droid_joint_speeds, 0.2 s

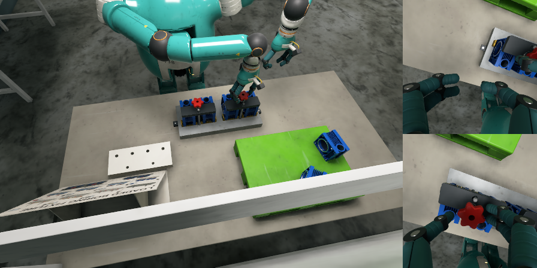R joints 110 -8 -65 51 86 -95 148, 386 237 163, 0 0 -100, 38 -93 0, 58, tips 0 -38 145, 12 37 146, -12 37 146. L joints 99 113 -79 130 -71 86 -36, 305 381 222, 0 0 -100, 26 -97 0, 33, tips 0 26 129, 12 -25 131, -12 -24 130. Torso joints 471. Base. Camera 916 -20 822, -50 7 -87, 17 99 -1

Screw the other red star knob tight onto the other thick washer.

[0.04, 0.04, -0.10, 0.04, 0.11, 0.06, -2.01, 0.54, 0.000, 0.000, 0.000, 0.000, 0.000, 0.000, 0.000, 0.000, 0.000, 0.00, 0.00, 0.00, 0.00, 0.00, 0.00, 0.00, 0.74, 0.000, 0.000, 0.000, 0.000, 0.000, 0.000, 0.000, 0.000, 0.000, 0.001, 0.000, 0.000, 0.00]
